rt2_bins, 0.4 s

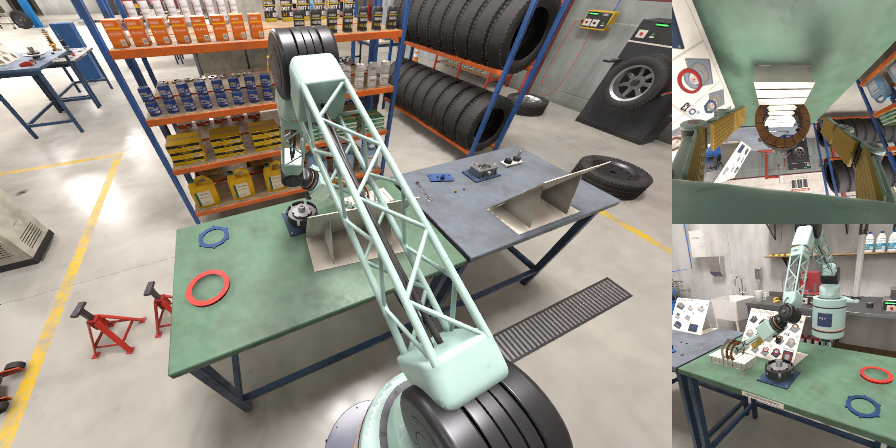R 905 -231 967, 11 -77 -63, 98 0 18, 145. Base. Camera 55 179 1712, 66 -27 -71, -38 -93 0

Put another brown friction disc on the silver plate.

0 132 107 111 128 128 128 45 128 128 128
